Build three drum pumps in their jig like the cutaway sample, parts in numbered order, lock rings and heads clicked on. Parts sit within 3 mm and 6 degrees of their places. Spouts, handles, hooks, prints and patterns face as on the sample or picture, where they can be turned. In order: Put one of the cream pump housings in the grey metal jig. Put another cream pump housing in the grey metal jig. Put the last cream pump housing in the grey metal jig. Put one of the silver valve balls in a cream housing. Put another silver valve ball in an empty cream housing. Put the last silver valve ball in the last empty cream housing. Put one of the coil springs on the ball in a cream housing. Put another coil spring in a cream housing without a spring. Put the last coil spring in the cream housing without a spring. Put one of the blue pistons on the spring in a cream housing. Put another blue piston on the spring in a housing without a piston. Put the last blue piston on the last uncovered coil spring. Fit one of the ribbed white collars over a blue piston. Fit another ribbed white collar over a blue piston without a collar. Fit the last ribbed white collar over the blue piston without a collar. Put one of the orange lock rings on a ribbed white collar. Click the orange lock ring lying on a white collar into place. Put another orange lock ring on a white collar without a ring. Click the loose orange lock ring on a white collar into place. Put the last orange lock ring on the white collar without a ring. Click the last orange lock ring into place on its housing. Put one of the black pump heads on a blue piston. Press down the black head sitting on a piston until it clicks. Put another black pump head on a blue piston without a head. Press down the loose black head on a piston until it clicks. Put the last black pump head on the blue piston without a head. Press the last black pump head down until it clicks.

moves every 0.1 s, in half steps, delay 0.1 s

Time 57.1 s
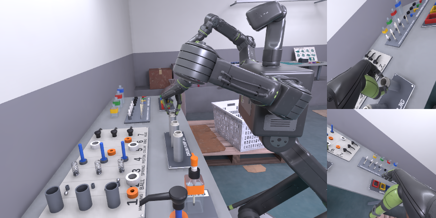C519 R539522538500600500401499515096t515488623i521606624m504606625r487607622l472604602e626506562 L506575458500600500591500459013t515473625i515435625m507455564r490458558l478459552e517514371

hold
hold
Lt500496499i500504499
Lt500501500i500501500
L501496498t500502500i500498500
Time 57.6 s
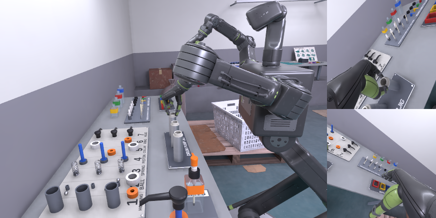C519 R539522538500600500401499515096t515488623i521606624m504606625r487607622l472604602e626506562 L506575458500600500591500459014t515473625i515435626m507455564r490458558l478459552e517514371

L501494498t500504500i500496500
L501482498t500506500i500493500m500500502r500500502l500500502
L499470497t500505500m500501505r500502503l500501504
L499466497t500502500m500500506r500501506
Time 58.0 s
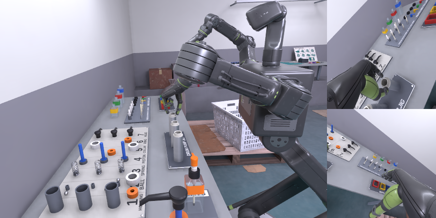C519 R539522538500600500401499515096t515488623i521606624m504606625r487607622l472604602e626506562 L506571458500600500591500459022t514479625i515428626m507455566r490459559l478459554e518512371

L502472497i500499500m500500506l501502504
L501482498m500501505r500500504
Lm500500502l501501503
L501498498m500500502r500500502
